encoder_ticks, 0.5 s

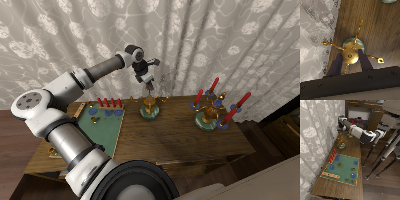R joints -43 100 82 106 75 75 12, 730 -169 1032, 9 -33 -94, -97 -24 -1, 41. Torso joints 656. Base. Camera 246 -23 1447, 66 -20 -73, -29 -96 0
1564,3184,2980,3251,2897,2904,2184,41,656,0,0,2048

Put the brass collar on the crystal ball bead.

1560,3139,3044,3276,2960,2851,2178,31,656,0,0,2048
